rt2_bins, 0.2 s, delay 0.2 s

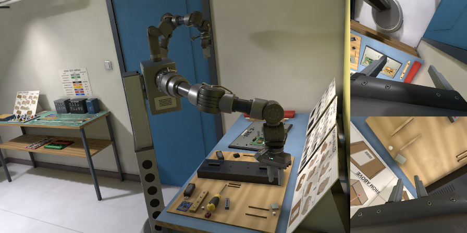R 378 -743 103, 0 0 -100, -54 84 0, 30. L 430 289 510, 0 0 -100, 44 90 0, 110. Base. Camera -96 -1688 738, 11 95 -30, 98 -16 -15

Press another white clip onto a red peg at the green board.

0 115 108 125 128 130 67 182 128 128 128 128 128 128 0 128 128 128
